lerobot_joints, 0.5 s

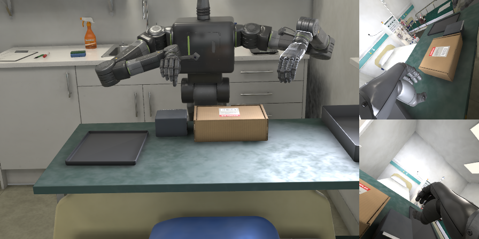R joints 67 39 -71 138 -6 -92 74, 482 -90 192, 70 5 -71, 71 5 71, 24, tips 15 27 124, 21 66 125, 4 66 125, -12 67 122, -28 69 110. L joints 63 72 -36 105 93 -74 -9, 476 342 194, 7 -5 -100, -80 59 -9, 35, tips 15 -22 125, 21 -72 125, 4 -72 125, -13 -72 122, -28 -75 109. Torso joints 256. Base. Camera 2259 136 628, -94 -11 -32, -11 99 -4
{"right_j1.pos": 66.9, "right_j2.pos": 38.6, "right_j3.pos": -71.0, "right_j4.pos": 137.9, "right_j5.pos": -5.9, "right_j6.pos": -92.2, "right_j7.pos": 74.0, "right_grip.pos": 25, "right_thumb_x.pos": 14.6, "right_thumb_y.pos": 27.4, "right_thumb_z.pos": 124.2, "right_index_x.pos": 21.2, "right_index_y.pos": 65.9, "right_index_z.pos": 125.2, "right_middle_x.pos": 4.1, "right_middle_y.pos": 66.0, "right_middle_z.pos": 125.3, "right_ring_x.pos": -12.4, "right_ring_y.pos": 66.7, "right_ring_z.pos": 121.5, "right_little_x.pos": -28.1, "right_little_y.pos": 68.6, "right_little_z.pos": 109.5, "left_j1.pos": 62.8, "left_j2.pos": 72.4, "left_j3.pos": -35.7, "left_j4.pos": 104.5, "left_j5.pos": 93.2, "left_j6.pos": -73.9, "left_j7.pos": -8.7, "left_grip.pos": 37, "left_thumb_x.pos": 14.7, "left_thumb_y.pos": -21.8, "left_thumb_z.pos": 124.6, "left_index_x.pos": 21.0, "left_index_y.pos": -71.9, "left_index_z.pos": 125.3, "left_middle_x.pos": 4.0, "left_middle_y.pos": -72.2, "left_middle_z.pos": 125.2, "left_ring_x.pos": -12.7, "left_ring_y.pos": -72.2, "left_ring_z.pos": 121.7, "left_little_x.pos": -27.7, "left_little_y.pos": -74.6, "left_little_z.pos": 109.0, "t1.pos": 256.4, "forward.pos": 0.0, "left.pos": 0.0, "turn_left.pos": 0.0}

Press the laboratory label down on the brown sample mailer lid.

{"done": true}
